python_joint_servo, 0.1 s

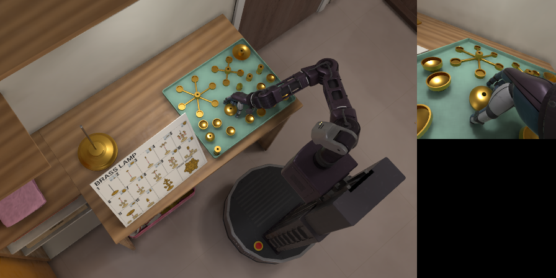R joints 68 41 -95 119 27 -57 103, 466 -5 17, -1 42 -91, 100 2 -1, 47, tips 13 -2 105, 13 79 105, 5 37 62, -9 34 56, -18 33 50. Torso joints 549. Base. Camera 56 584 1688, 21 -24 -95, -62 -78 6
arm.servo_j([1.187, 0.708, -1.654, 2.074, 0.473, -1.002, 1.789])
arm.gripper.move(0.047)
arm.move_thumb(0.013, -0.002, 0.105)
arm.move_index(0.013, 0.079, 0.105)
arm.move_middle(0.005, 0.037, 0.062)
arm.move_ring(-0.009, 0.034, 0.056)
arm.move_little(-0.018, 0.033, 0.050)
torso.move(0.549)
base.move(0.000, 0.000, 0.000)

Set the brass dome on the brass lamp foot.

arm.servo_j([1.178, 0.707, -1.655, 2.070, 0.463, -0.999, 1.791])
arm.gripper.move(0.046)
arm.move_index(0.013, 0.080, 0.106)
arm.move_middle(0.005, 0.037, 0.061)
